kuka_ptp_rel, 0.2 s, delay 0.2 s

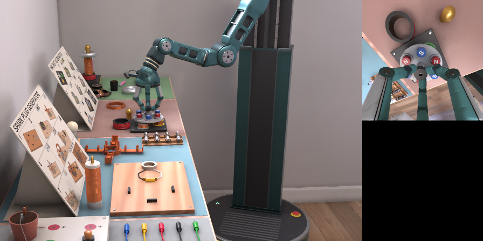R joints 51 25 84 10 -70 166, 408 -379 880, 0 1 -100, -80 60 0, 22, tips 0 -23 151, 13 8 150, -17 10 150. Torso joints 720. Base. Camera 2237 277 1470, -91 -26 -31, -28 96 1

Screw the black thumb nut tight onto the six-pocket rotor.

PTP_REL {A1 0.10, A2 -0.54, A3 0.32, A4 0.01, A5 -0.02, A6 0.26}
GRIP(7.1)
